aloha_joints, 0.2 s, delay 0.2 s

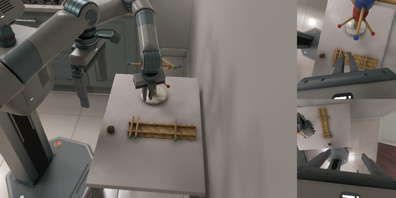R joints 133 32 -94 96 -51 105 -112, 498 -156 482, 0 0 -100, 0 -100 0, 128. L joints 115 24 -118 100 -68 85 9, 571 161 180, -13 21 -97, 83 55 1, 16. Torso joints 602. Base. Camera 861 -749 1082, -22 69 -69, 95 30 0
[2.008, 0.424, -2.057, 1.737, -1.179, 1.477, 0.164, 0.13, 2.326, 0.566, -1.633, 1.672, -0.892, 1.835, -1.963, 1.00, 0.602, 0.000, 0.000, 0.000]

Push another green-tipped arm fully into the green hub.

[1.882, 0.318, -2.087, 1.832, -1.339, 1.344, 0.157, 0.13, 2.326, 0.566, -1.632, 1.670, -0.891, 1.836, -1.963, 1.00, 0.601, 0.000, 0.000, 0.000]
